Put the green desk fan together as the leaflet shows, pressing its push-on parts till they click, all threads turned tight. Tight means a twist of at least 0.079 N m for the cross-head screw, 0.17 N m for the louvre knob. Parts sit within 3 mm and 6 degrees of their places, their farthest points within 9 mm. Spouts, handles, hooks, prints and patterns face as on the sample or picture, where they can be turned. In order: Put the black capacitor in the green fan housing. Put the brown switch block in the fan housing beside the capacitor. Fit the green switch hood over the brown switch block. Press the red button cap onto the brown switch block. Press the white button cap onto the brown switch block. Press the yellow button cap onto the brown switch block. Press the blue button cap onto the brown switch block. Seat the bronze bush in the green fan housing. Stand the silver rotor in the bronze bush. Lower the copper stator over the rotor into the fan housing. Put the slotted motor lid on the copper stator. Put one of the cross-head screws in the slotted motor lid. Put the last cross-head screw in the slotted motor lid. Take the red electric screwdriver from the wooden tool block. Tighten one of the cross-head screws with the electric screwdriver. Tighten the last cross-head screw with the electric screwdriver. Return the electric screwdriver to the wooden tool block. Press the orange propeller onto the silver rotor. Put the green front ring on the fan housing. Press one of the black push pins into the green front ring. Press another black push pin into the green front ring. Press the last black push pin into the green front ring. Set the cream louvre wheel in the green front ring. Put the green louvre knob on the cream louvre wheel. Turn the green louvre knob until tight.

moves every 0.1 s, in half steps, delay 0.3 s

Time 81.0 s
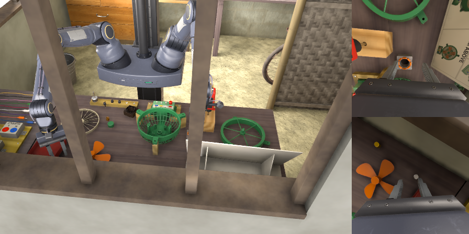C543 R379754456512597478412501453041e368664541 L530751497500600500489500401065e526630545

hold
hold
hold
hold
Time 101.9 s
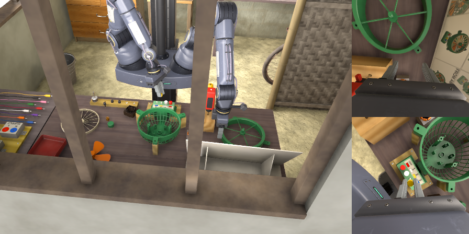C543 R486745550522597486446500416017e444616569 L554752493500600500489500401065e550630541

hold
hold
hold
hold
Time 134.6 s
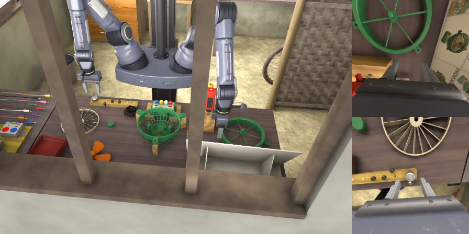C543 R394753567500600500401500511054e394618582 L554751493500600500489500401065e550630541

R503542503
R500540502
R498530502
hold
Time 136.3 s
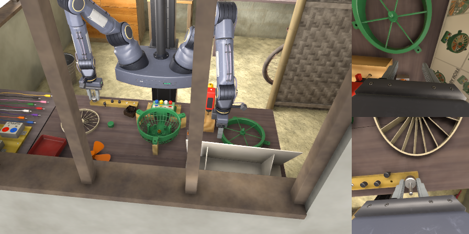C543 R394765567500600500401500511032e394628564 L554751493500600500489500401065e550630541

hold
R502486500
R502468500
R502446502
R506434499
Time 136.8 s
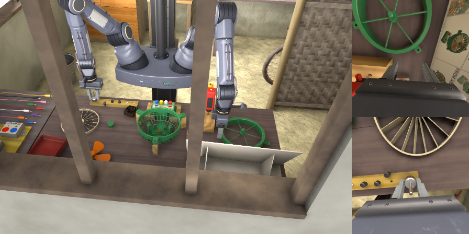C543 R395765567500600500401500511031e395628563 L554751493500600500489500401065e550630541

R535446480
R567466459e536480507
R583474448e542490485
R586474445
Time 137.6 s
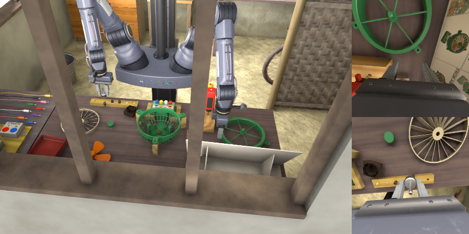C543 R413747555500600500401500511031e404615579 L554752493500600500489500401065e550630540

R585474447
R585474447
R583476448
R584476445
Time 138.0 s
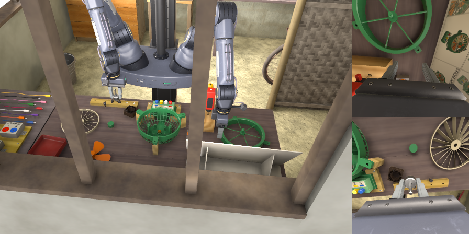C543 R432742543500600500401500511031e413614575 L554751493500600500489500401065e550630541

R583476448
R584476445
R584480445
R583488448
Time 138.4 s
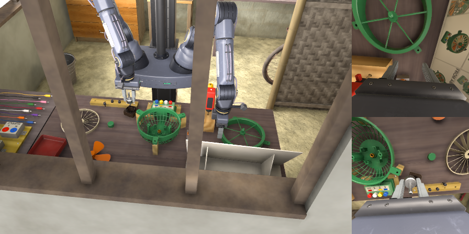C543 R450737531500600500401500511031e421615569 L554751493500600500489500401065e550630541

R583502448
R581518448
R567544457
R552564466
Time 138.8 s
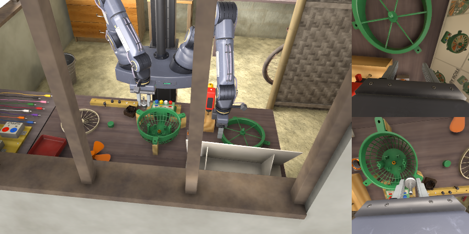C543 R469734519500600500401500511031e432619562 L554751493500600500489500401065e550630541

R532576479
R514576491
R502558500
R496532501
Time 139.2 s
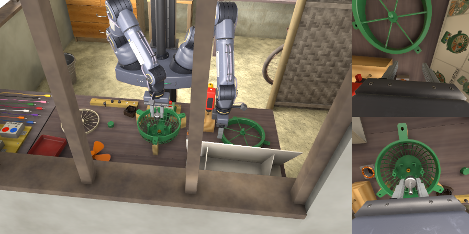C543 R483745510500600500401500511031e445629551 L554752493500600500489500401065e550630541

R497514503500500500500
R497502503
hold
hold
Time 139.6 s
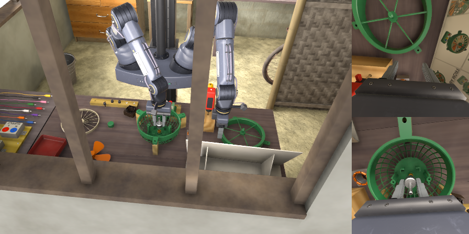C543 R484756509500600500401500511031e450636546 L554751493500600500489500401065e550630541

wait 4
R498500502
R498502502
R498506500
R498508500
R498508502
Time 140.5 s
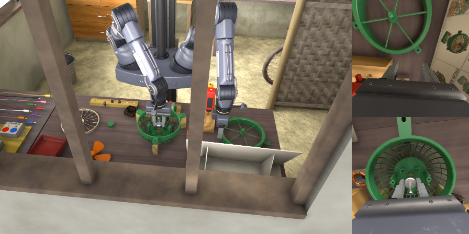C543 R484757509500600500401500511031e450637545 L554752493500600500489500401065e550630541

R498508502
R498508502
R498510502
R498510502
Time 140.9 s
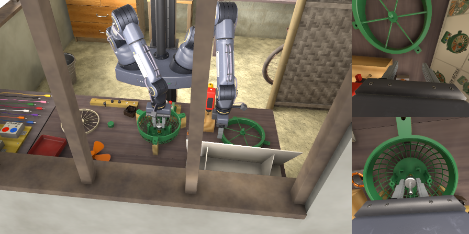C543 R484759509500600500401500511031e451638544 L554752493500600500489500401065e550630541

R498508500
R498508500
R498508502
R498508502
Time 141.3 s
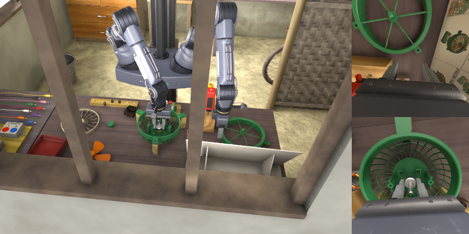C543 R484761509500600500401500511031e452640543 L554752493500600500489500401065e550630541

R498506502
R498504500
hold
R498498500
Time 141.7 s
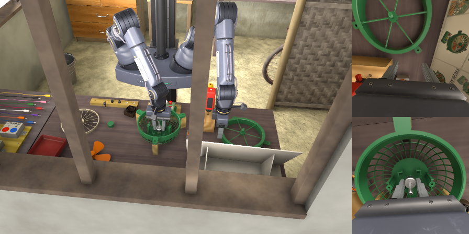C543 R484763509500600500401500511031e452641543 L554752493500600500489500401065e550630541

hold
hold
hold
hold
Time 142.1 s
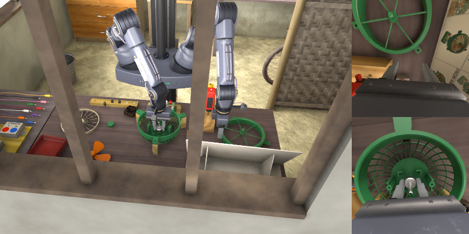C543 R484763509500600500401500511031e452641542 L554752493500600500489500401065e550630541

hold
R498500502500500500510
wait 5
R498498502 L498498502500500500513
R498490502 L498490502
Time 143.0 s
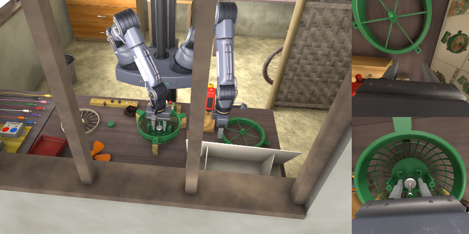C543 R484763509500600500401500511041e452641542 L554752493500600500489500401065e550630541

R498478502 L498480502
R498462502 L493460504
R498448502 L483442508
R497430503 L466444511500498498500
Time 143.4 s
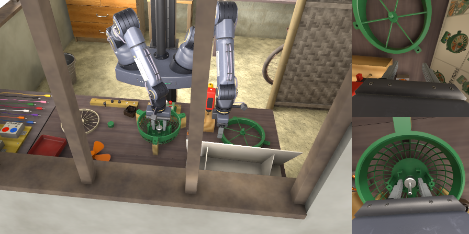C543 R484762509500600500401500511041e452641543 L554750493500600500489500401066e550630541

R495414505500502500500 L448458517
R481418518500508500500 L429484523500496500500
R464438534500516500500 L416510528500496500500
R443468551500526500500 L412532529500496500500
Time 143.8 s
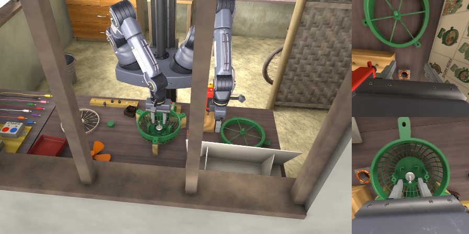C543 R484747509500600500401500511041e447631549 L548739495500600500490500401078e547622549

R427496562500532500500 L418546526500496500500
R421512570500536500500 L437556522
R419516572500538500500 L460564515
R422516574500538500500 L479554508
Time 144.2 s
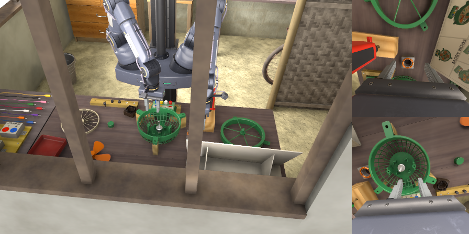C543 R475739517500600500403500525041e441623557 L532743500500600500493500400078e539622548

R422516574500536500500 L493536504
R418516575500538502500 L498518502
R419516572500536502500
R425522569502534500500
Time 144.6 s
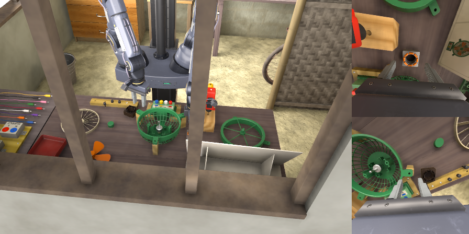C543 R457742533500600500414501551041e435617565 L524756503501600500493500400078e531627540

R431526562502532500500
R452528543500522500500
R475528526500512502500
R492518510500504502500
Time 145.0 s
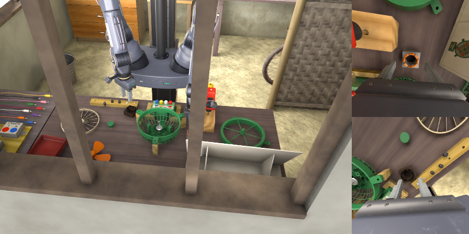C543 R441747548501600500431500572041e430614570 L524757503500600500493500400078e531629538

hold
hold
L500510502500498500500
L502524500
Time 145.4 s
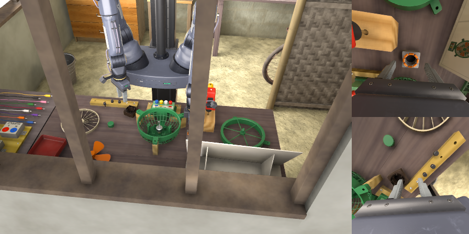C543 R435752552500600500437500578041e430616566 L524757503500600500493500400078e531629538

L502536498500498500500
L500542498
L500538502
L500528502
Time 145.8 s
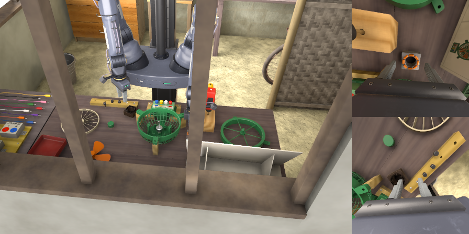C543 R435752552500600500437500578041e430616566 L524761502500600500494500400078e531631537

L500514502
hold
hold
L500498502500500500465
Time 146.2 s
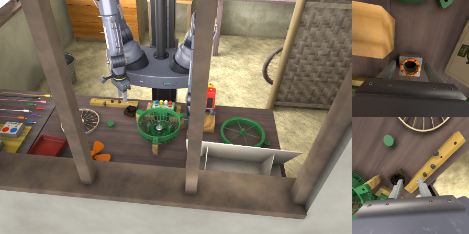C543 R435752552500600500437500578041e430616566 L524768502500600500495500400078e529637532

hold
hold
hold
hold
hold
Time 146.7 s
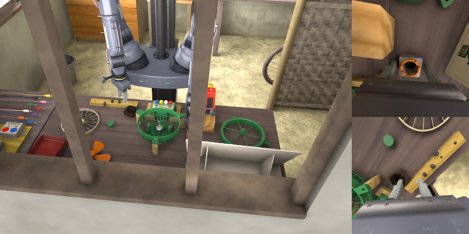C543 R435752552500600500437500578041e430616566 L524769502500600500495500400067e529637531

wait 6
L500492502
L500480502
L500462502
L500446502
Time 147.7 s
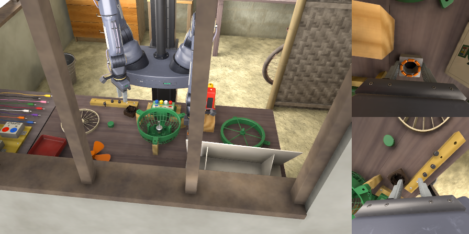C543 R435752552500600500437500578041e430616566 L524769502500600500495500400056e529637531

L498422502e518452545
L496406501
L482400504
R498500502 L465404507
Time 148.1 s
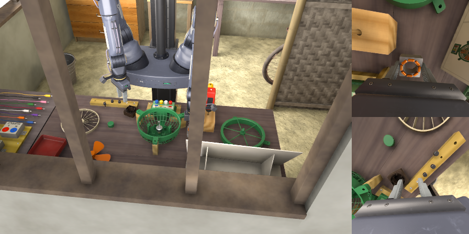C543 R436752552500600500437500578041e430616566 L525760502500600500495500400056e530632535

L443418512500502500500
L427434513
L415442514500504500500
L412446517
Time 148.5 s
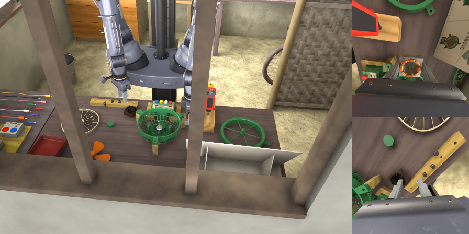C543 R435752552500600500437500578041e430616566 L519739503500600500495500400056e532620549

L414452516500504500500
L414456516
L423474514
L439498513500502502500
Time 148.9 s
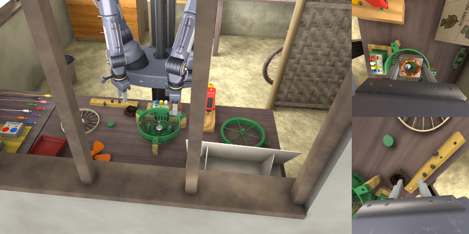C543 R435752552500600500437500578041e430616566 L499726506501600500492500400056e525615558

L461534508
L477564505498502500500
L493584504
L498592502
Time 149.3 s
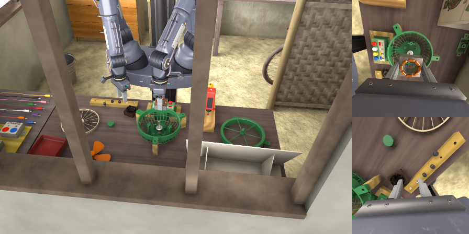C543 R435752552500600500437500578041e430616566 L486725509500600500490500400056e519615559

L502588502
L502574502e480542453
L503554503e486534464
L500530502
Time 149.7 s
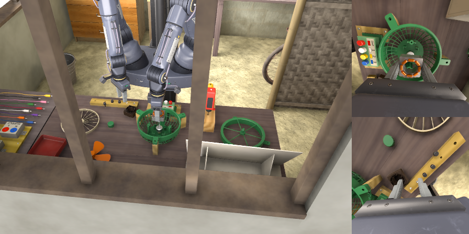C543 R435752552500600500437500578041e430616566 L484744509500600500490500401056e511622551

L500512502
hold
hold
hold
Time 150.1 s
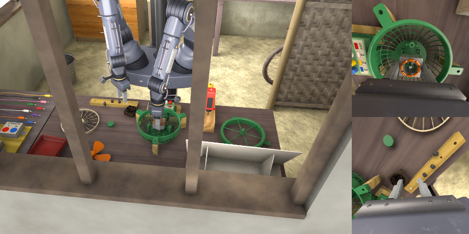C543 R435752552500600500437500578041e430616566 L484755509500600500490500401056e507629544

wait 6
L500498502
L500502502
L503506503
L503506503
L502506502
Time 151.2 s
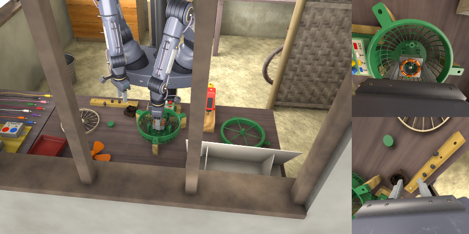C543 R435752552500600500437500578041e430616566 L484755509500600500490500401056e506629543

L500506502
L500508502
L500508502
L500506502
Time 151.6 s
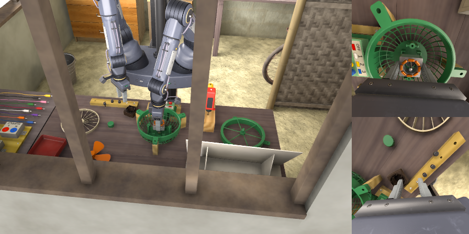C543 R435752552500600500437500578041e430616566 L484757509500600500490500401056e506630542

L500506502
L500506502
L500508502
L500508502
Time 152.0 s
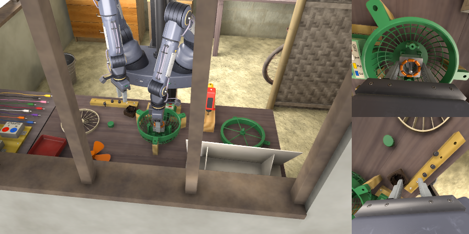C543 R435752552500600500437500578041e430616566 L484759509500600500490500401056e505632541

L500506502
L500506502
L502506502
L502506502
